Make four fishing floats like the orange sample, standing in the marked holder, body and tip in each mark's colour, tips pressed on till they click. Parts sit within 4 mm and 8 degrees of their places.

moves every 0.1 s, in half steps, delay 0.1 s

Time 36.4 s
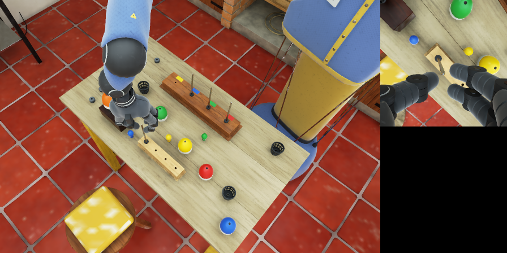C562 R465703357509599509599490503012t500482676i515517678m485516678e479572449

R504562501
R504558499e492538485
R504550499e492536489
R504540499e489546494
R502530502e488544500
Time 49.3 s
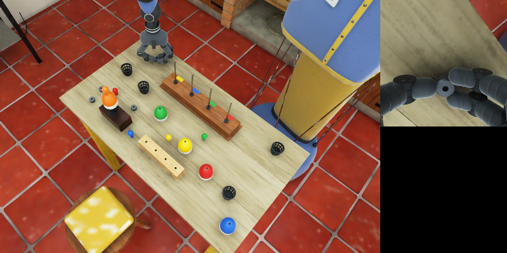C562 R469743464500600501600500504011t500481658i515515660m485515660e482613560

R516412475
R525410462e491466481
R531414453e487462470
R534420444e484460460
R538426442e481468456
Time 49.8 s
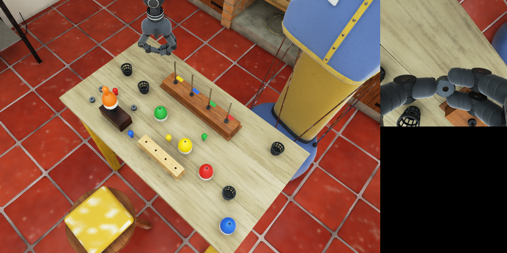C562 R475721454500600500600500504010t500481658i515514660m485514660e481605557

R541426437e480458446
R543436435e480452438
R542442433e484438436
R543452437e488440437
R538466444e492448445
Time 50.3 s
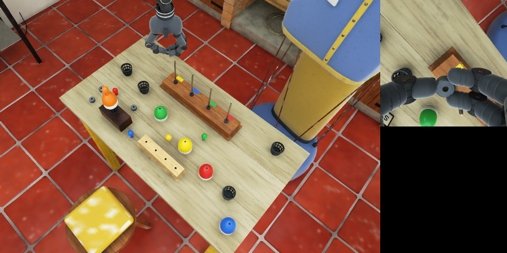C562 R485704437500600501600500504010t500481658i515514660m485514660e476591541

R532480455e496452450
R522494470e497474468
R512504484e496500486
R505504493e498508498
Re499506508
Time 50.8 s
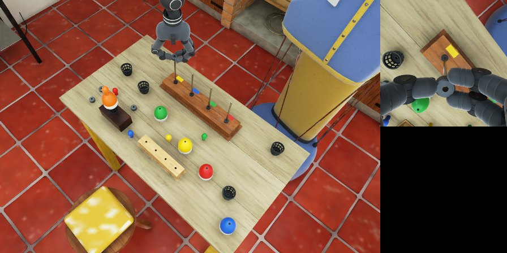C562 R490702428500600501600500504010t500481658i515514660m485514660e474581528

hold
hold
R506502501
R506506501
R504508499
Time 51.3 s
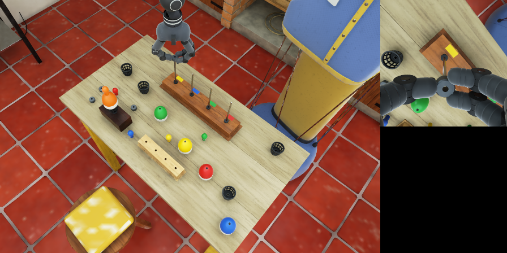C562 R491702428500600501600500504010t500481658i515514660m485514660e474581527

R502510500
R502512500
R504514499
R504524499
R504538501
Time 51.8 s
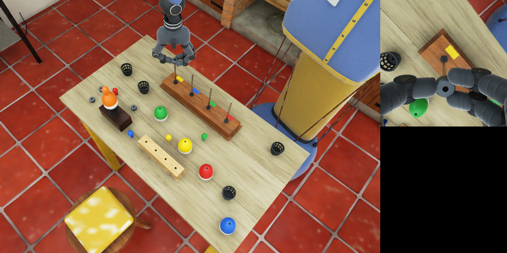C562 R491707428500600501600500504010t500481658i515514660m485514660e473584527

R504554501e491528493
R502562500e490532489
R502558498e489536496
R504552499e491534495
R504542499
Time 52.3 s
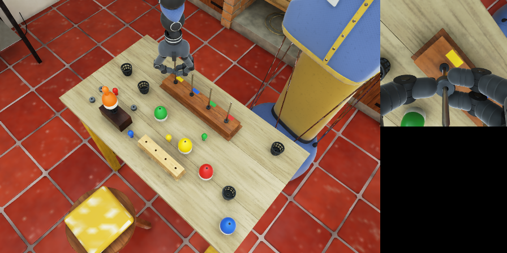C562 R491723428500600501600500504010t500481658i515514660m485514660e470591523

R504532499
R502520500
R502514500t500503499i500496498m500496498
R502506500t500501499i500499499m500499499
Rt500499500i500501500m500501500
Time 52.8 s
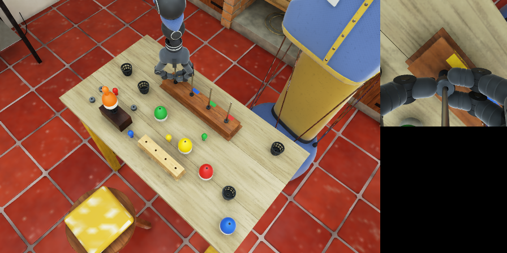C562 R491731428500600501600500504010t500481658i515514660m485515660e469596521

Rt500498500i500502500m500502500
Rt500497500i500503500m500503500
Rt500496500i500504500m500504500
Ri500504500m500504500
Rt500500499i500504500
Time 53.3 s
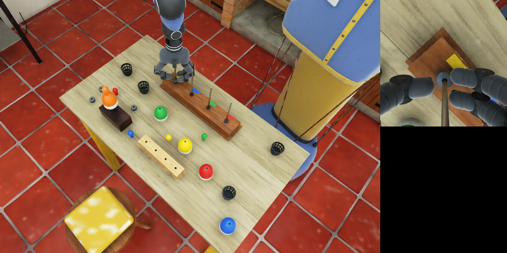C562 R491731428500600501600500504019t500477658i515518660m485519660e469596521

Rt500501500
hold
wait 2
R504470499
R504442499e509472521
R502416502e515456522
